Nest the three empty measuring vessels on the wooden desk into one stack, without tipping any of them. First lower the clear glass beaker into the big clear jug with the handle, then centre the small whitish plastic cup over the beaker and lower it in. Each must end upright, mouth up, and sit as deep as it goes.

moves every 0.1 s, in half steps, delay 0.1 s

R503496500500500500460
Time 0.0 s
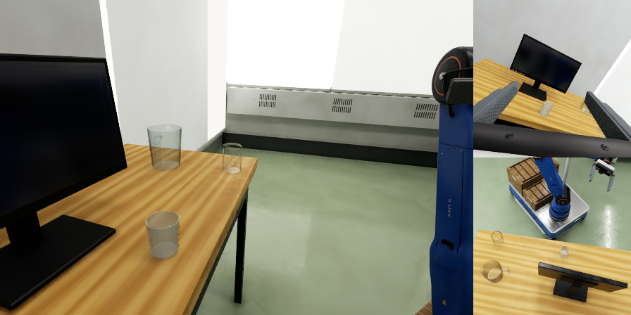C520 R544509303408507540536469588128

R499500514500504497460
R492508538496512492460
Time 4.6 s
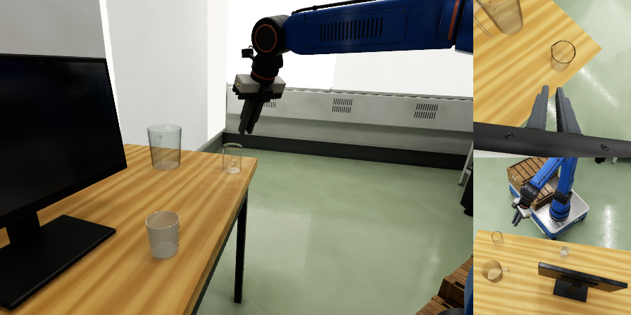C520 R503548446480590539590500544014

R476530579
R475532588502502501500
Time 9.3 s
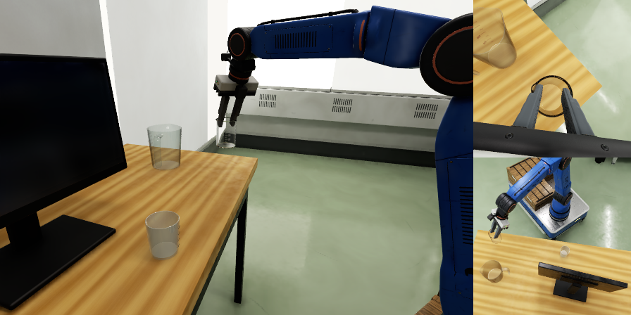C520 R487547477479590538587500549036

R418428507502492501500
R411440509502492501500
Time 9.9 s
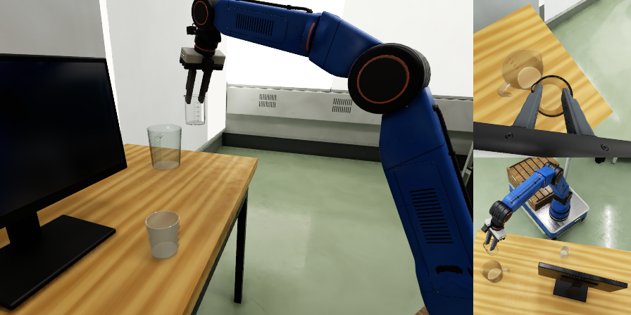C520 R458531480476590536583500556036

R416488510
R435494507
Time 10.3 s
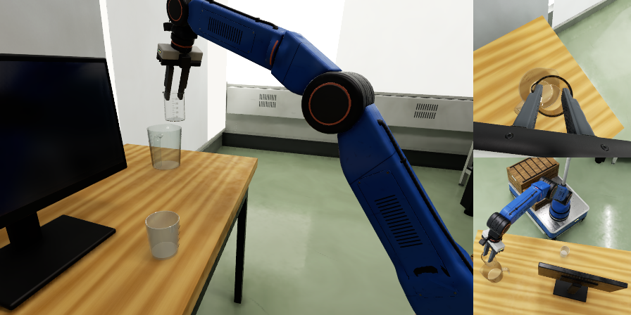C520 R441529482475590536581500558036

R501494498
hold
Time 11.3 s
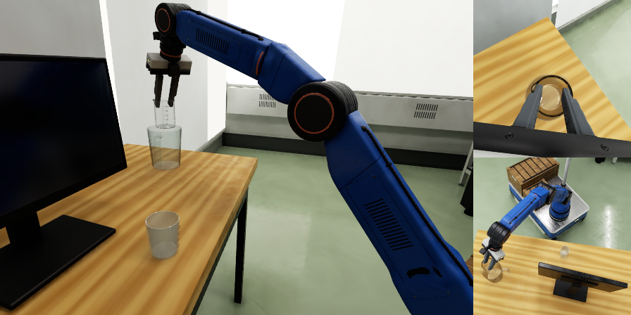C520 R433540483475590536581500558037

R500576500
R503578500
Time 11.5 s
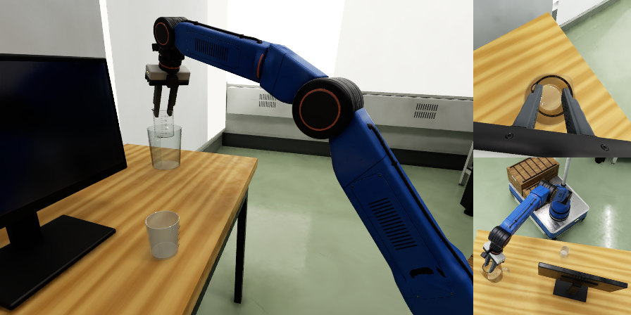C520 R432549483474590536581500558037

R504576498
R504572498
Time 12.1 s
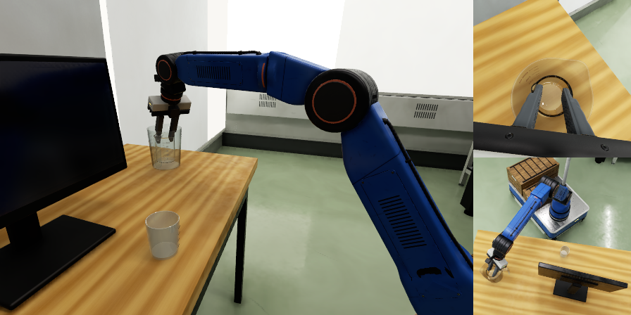C520 R432570483474590536581500558037

R503512500
R503504500500500500490
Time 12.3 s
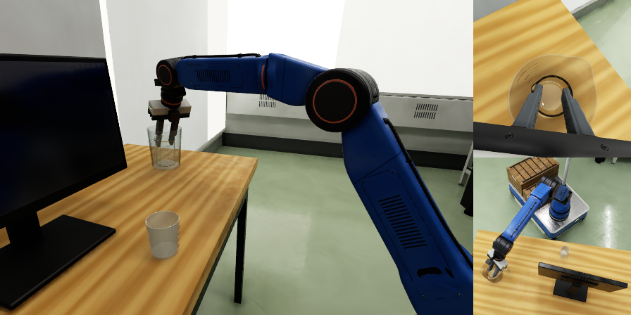C520 R432572483474590536581500558037

R501496498500500500490
R501494498499500502490
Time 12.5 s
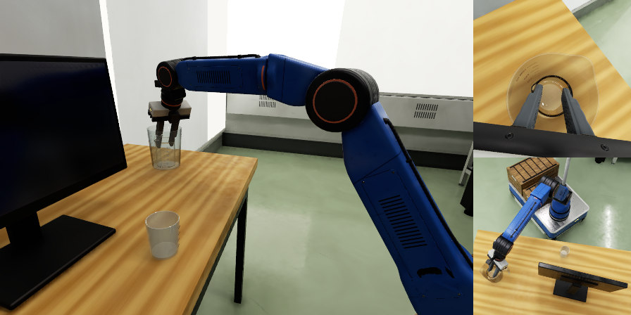C520 R432572483474590536581500558037

R503492500
R504492501500500500500
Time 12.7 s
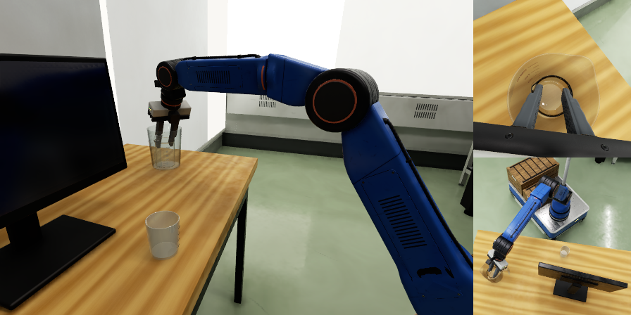C520 R432572483474590536581501558027

R503494500500500500487
hold
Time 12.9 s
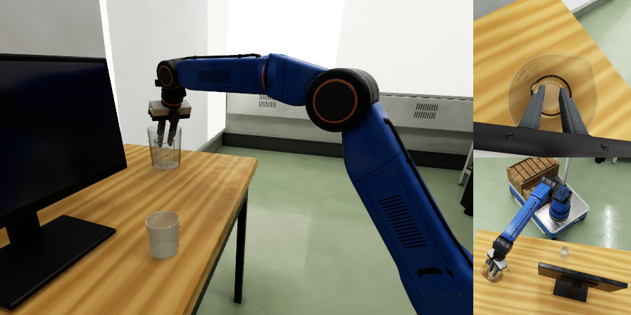C520 R432572483474590536581500558027

R503496500500500500500
hold
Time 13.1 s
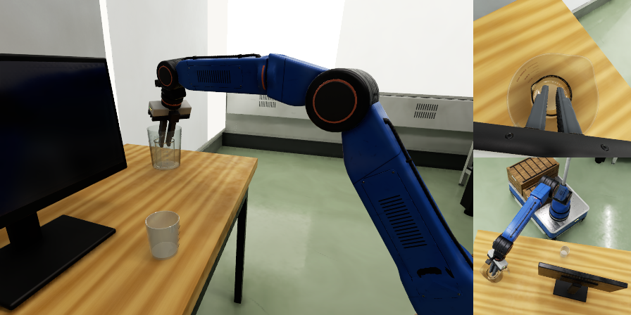C520 R432572483474590536581500558014

hold
hold
R503472500
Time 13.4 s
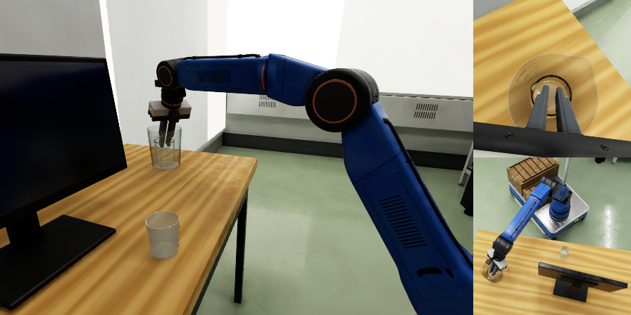C520 R432572483474590536581500558014

R503444500
R501416498
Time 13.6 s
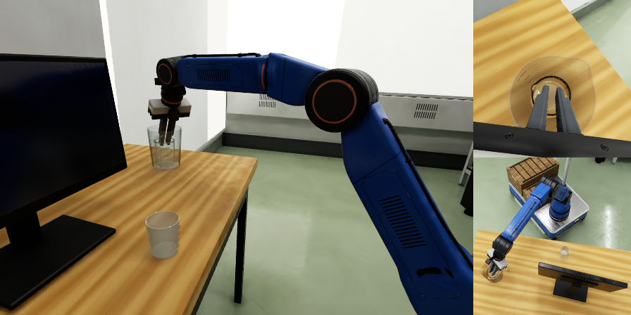C520 R432567483474590536581500558014

R503406492500496500500
R512412464500492500500
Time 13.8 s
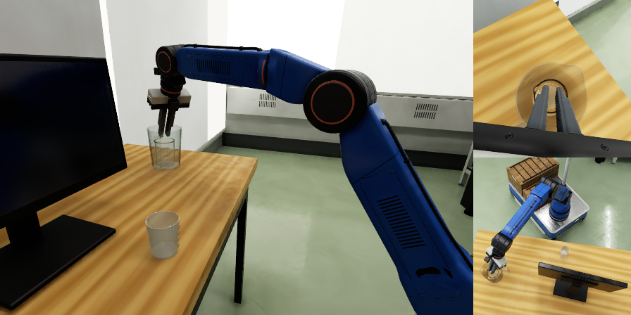C520 R432557482474590535581500559014

R521430434500490500500
R527452409498488499500
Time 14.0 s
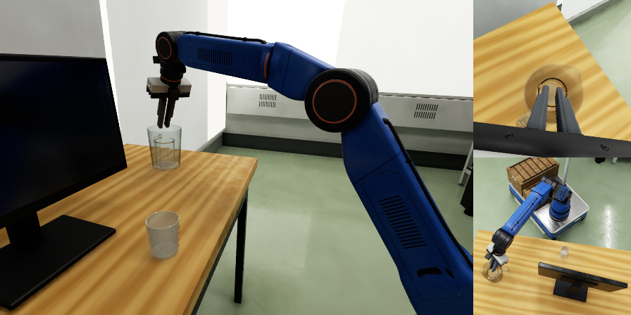C520 R434550476472590535578500562014

R530476398498486499500
R530490395498486499500
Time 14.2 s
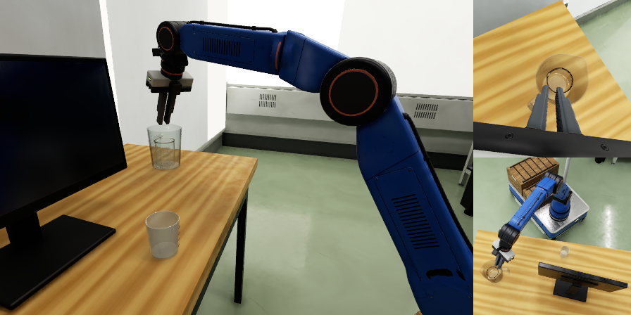C520 R436548468472590533576500565014

R531494394498486499500
R533500395497486498500
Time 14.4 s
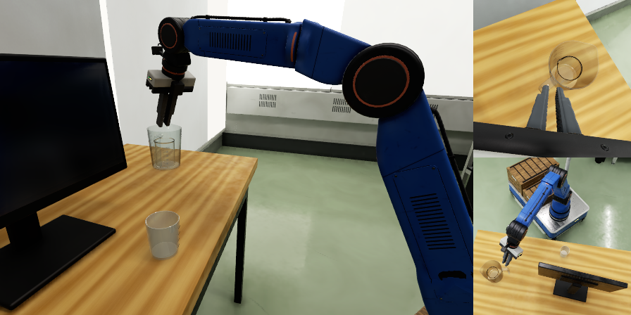C520 R440548454470590531572500570014

R533502395498488499500
R531506396498488499500
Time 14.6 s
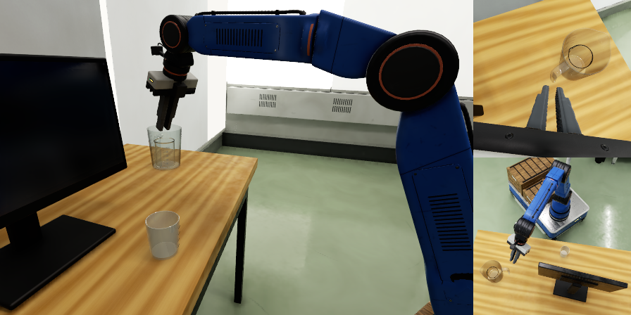C520 R443548443469590530569500573014

R530508395497486498500
R533510395497486498500
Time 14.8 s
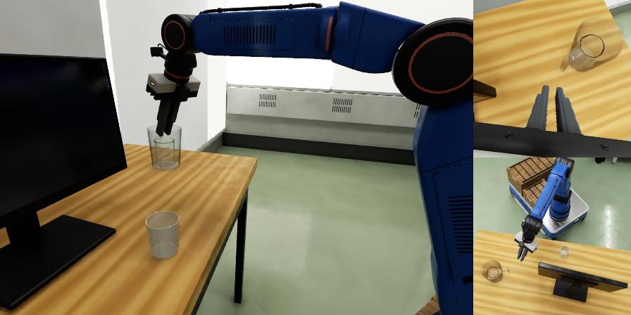C520 R445550432468591528565499576014

R531510396498486499500
R533510395498486499500
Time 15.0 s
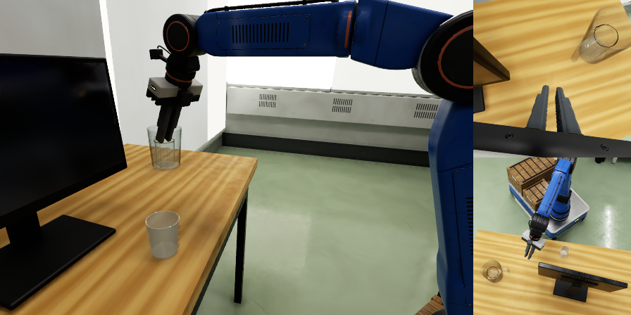C520 R448551424467591527562499578014

R530514395497486498500
R531516396497488498500
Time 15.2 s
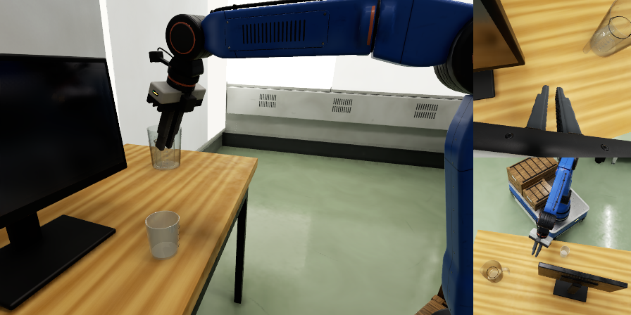C520 R451553410467591524557499582014

R531518396497488498500
R531516396497486498500
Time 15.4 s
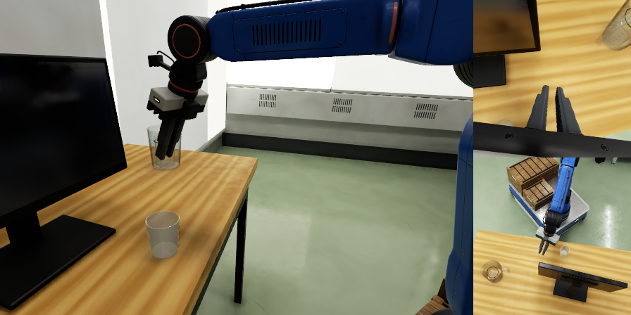C520 R453555402466591523555499584014

R529518397498486499500
R529520397497486500500
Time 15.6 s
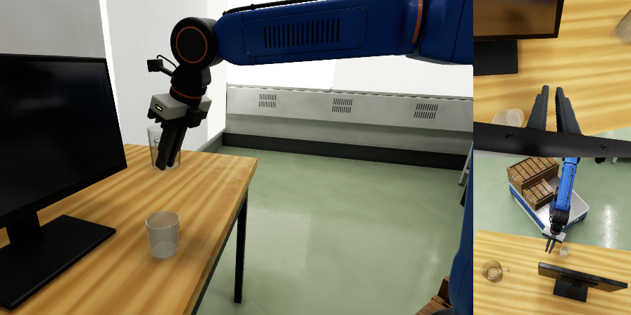C520 R457558388466592521549499587014

R530524398496486499500
R529526402497490498500
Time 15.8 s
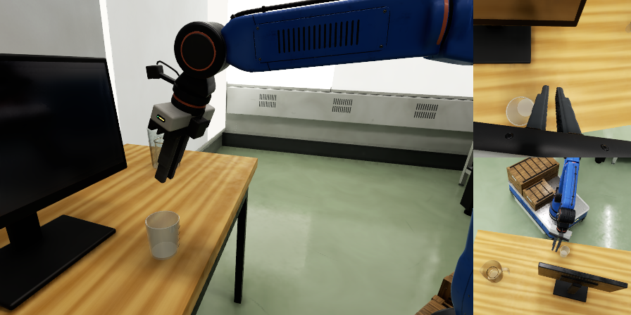C520 R459561377465592518545500589014

R525530409
R517532433498498499500
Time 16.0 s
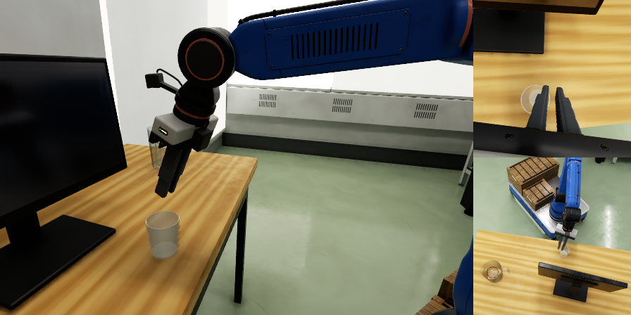C520 R462564368465592518543499590014

R510532460
R503520482
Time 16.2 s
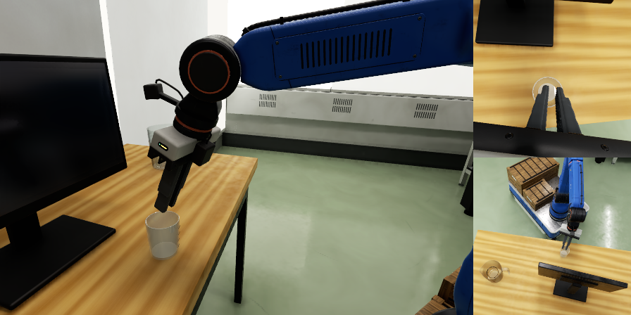C520 R462568363465592517543499590014

hold
hold
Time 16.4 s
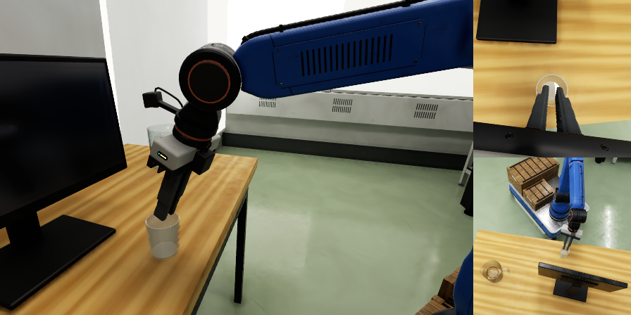C520 R462569362465592517543499590014

hold
hold
R503496500
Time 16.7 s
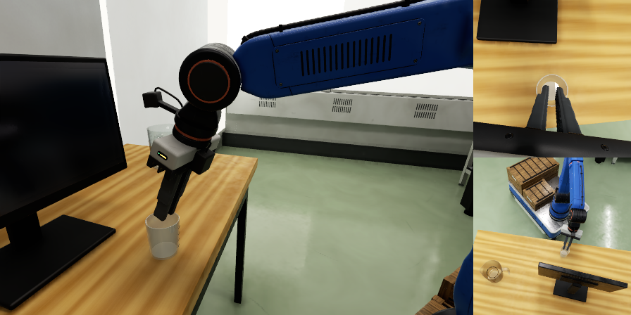C520 R462569362465592517543500590014

R502496501
hold
hold
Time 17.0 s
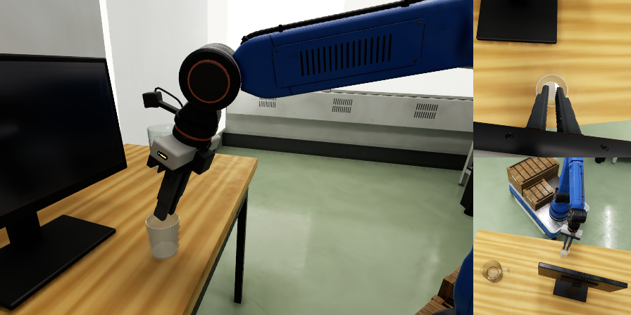C520 R462569362465592517543500590014

hold
R499506502
R496516502
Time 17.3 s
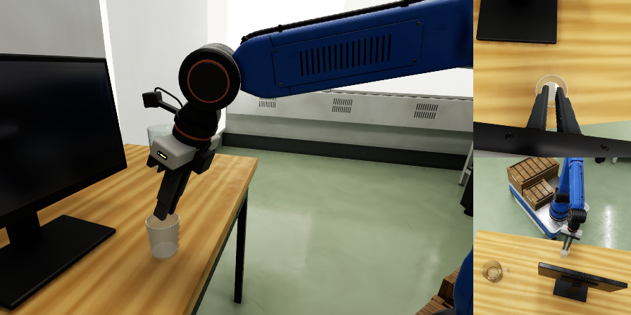C520 R462570363465592517543500590014

R495524504
R495526504
